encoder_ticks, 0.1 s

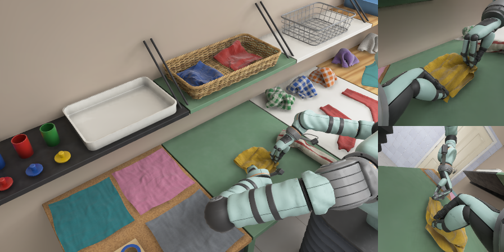R joints 32 25 -35 91 96 -67 -37, 437 -9 33, 3 32 -95, 7 94 33, 0, tips 13 30 105, 17 42 105, 3 39 106. L joints 48 57 -81 115 15 -42 120, 417 98 16, -4 -50 -87, -99 11 -2, 0, tips 11 -40 104, 17 -38 104, 4 -39 105. Torso joints 236. Base. Camera -146 796 1028, 64 -42 -65, -58 -81 -4
2413,2336,1648,3080,3140,1285,1622,0,13,30,105,17,42,105,3,39,106,2596,2699,1130,3354,2224,1571,3415,0,11,-40,104,17,-38,104,4,-39,105,236,0,0,2048

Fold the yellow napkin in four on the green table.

2408,2335,1655,3075,3154,1287,1604,0,14,47,99,16,32,101,4,33,103,2595,2697,1130,3352,2223,1571,3415,0,15,-55,97,16,-28,100,4,-36,103,236,0,0,2048
